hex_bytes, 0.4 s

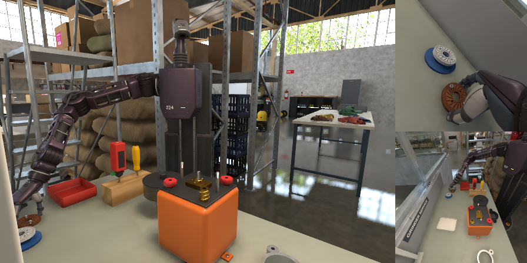R -537 396 614, 0 100 0, -40 0 -91, 60, tips 13 6 105, 20 80 107, 5 77 105, -8 36 47, -18 35 43. Base. Camera 409, 0 18 98, 100 0 0

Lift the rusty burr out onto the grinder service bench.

8008008008008008000837FE76B80280284B7F28008648018037FB82B7FC7F3827800800800
